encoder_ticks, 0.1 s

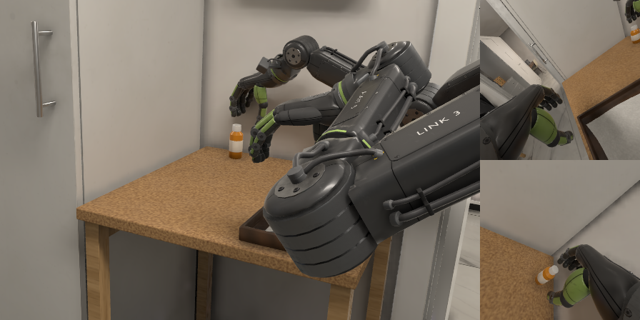R joints 48 25 -7 64 11 -64 11, 685 -420 112, 18 -10 -98, 94 -29 20, 59, tips 15 10 124, 21 84 125, 4 84 125, -13 84 122, -28 86 109. L joints 53 21 -71 129 8 -107 76, 429 15 151, 28 -5 -96, -96 0 -28, 60, tips 15 -9 125, 21 -85 126, 4 -84 125, -12 -84 122, -28 -87 109. Torso joints 418. Base. Camera 174 774 389, 38 -88 -29, -91 -42 5
2593,2327,1974,2773,2174,1319,2178,59,15,10,124,21,84,125,4,84,125,-13,84,122,-28,86,109,2652,2285,1244,3516,2134,836,2913,60,15,-9,125,21,-85,126,4,-84,125,-12,-84,122,-28,-87,109,418,0,0,2048

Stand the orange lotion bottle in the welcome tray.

2654,2314,1960,2647,2173,1411,2145,59,15,9,124,21,84,125,4,84,126,-12,84,122,-28,86,109,2652,2285,1244,3517,2134,835,2913,60,15,-9,125,21,-85,125,4,-84,125,-13,-84,122,-28,-87,109,418,0,0,2048
